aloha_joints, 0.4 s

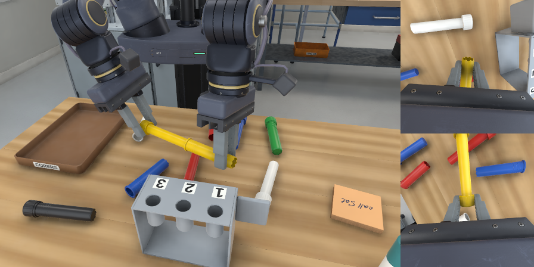R joints -23 66 -28 65 34 55 112, 610 -22 72, 3 38 -93, 85 -50 -17, 26. L joints 3 71 24 45 -49 63 -97, 706 144 74, 20 -1 -98, 85 -49 18, 21. Torso joints 533. Camera 1077 134 389, -81 -7 -58, -7 100 -2
[0.059, 1.243, 0.426, 0.779, -0.856, 1.104, -1.690, 0.19, -0.410, 1.151, -0.497, 1.134, 0.602, 0.954, 1.961, 0.24, 0.533]

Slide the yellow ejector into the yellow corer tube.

[0.060, 1.243, 0.426, 0.779, -0.856, 1.105, -1.690, 0.00, -0.413, 1.161, -0.496, 1.117, 0.602, 0.958, 1.971, 0.00, 0.533]
